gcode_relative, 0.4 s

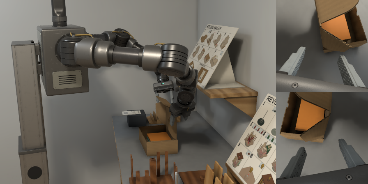R 550 -159 191, 7 57 -82, 97 14 19, 68. L 613 156 189, -14 -56 -82, -85 49 -18, 68. Base. Camera -111 -1597 711, 30 93 -23, 95 -31 -3

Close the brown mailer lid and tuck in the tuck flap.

G4 P0
